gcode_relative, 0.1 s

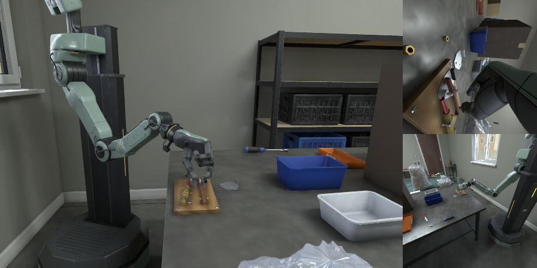R 347 710 65, 73 33 -60, -36 93 7, 9, tips 20 36 149, 21 75 150, 8 52 90, -13 48 79. Base. Camera 1058 904 361, -94 -26 -22, -26 96 1

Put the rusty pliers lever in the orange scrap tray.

G91 G1 X0.2 Y-0.3 Z-1.8 A0.0 B0.0 C0.0 S8.8
